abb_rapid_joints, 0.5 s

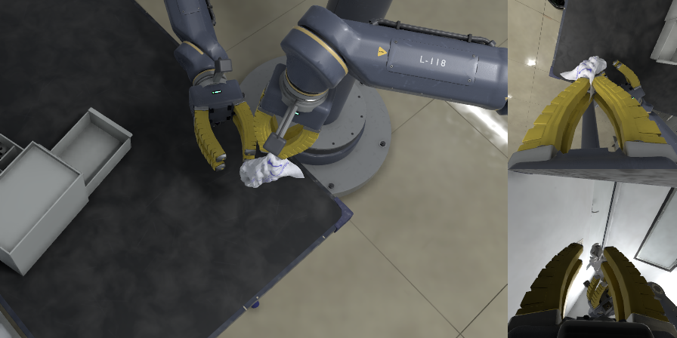R joints 50 14 -90 71 58 31 161, 659 161 115, 52 85 10, -85 52 0, 33. L joints 84 40 -88 95 113 -100 -68, 644 220 230, 10 -4 -99, 42 -90 8, 0. Camera 1103 449 1115, -40 -22 -89, -68 73 12
T_ROB_R: MoveAbsJ [49.7,13.6,-90.2,70.7,58.0,31.4,161.4], vmax, fine, tool0;
T_ROB_R: g_MoveTo 33.0;
T_ROB_L: MoveAbsJ [84.3,39.6,-88.4,95.3,113.0,-100.3,-68.0], vmax, fine, tool0;
T_ROB_L: g_MoveTo 0.3;

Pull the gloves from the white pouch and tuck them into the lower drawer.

T_ROB_R: MoveAbsJ [49.4,13.5,-89.4,71.7,58.9,30.2,160.3], vmax, fine, tool0;
T_ROB_R: g_MoveTo 32.0;
T_ROB_L: MoveAbsJ [82.9,39.7,-86.3,93.8,112.9,-100.7,-79.4], vmax, fine, tool0;
T_ROB_L: g_MoveTo 0.0;
